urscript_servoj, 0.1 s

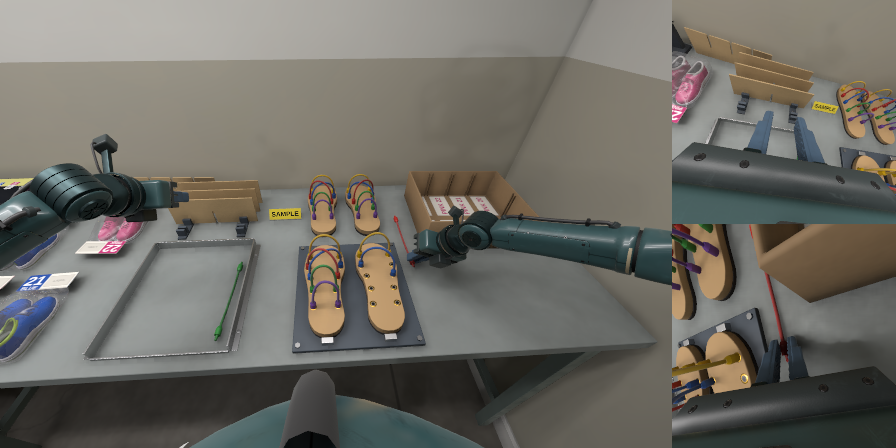R joints 76 53 -104 89 79 -33 -132, 557 -244 20, 43 32 -84, -4 -93 -37, 12. L joints 51 61 -47 109 43 -59 -136, 589 306 216, 80 -7 -60, -5 -100 5, 31. Torso joints 442. Base. Camera 112 -6 538, 75 -5 -66, -7 -100 0
servoj([1.3231, 0.9248, -1.8070, 1.5519, 1.3714, -0.5743, -2.2997]) # right
rq_move(228) # right
servoj([0.8818, 1.0635, -0.8284, 1.8987, 0.7492, -1.0212, -2.3737]) # left
rq_move(184) # left
set_torso([0.442])
set_base([0.000, 0.000, 0.0000])

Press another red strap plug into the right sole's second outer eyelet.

servoj([1.3096, 0.9143, -1.8084, 1.5351, 1.3818, -0.5599, -2.3131]) # right
rq_move(255) # right
servoj([0.8856, 1.0591, -0.8293, 1.8931, 0.7513, -1.0233, -2.3776]) # left
set_base([0.000, 0.000, 0.0002])
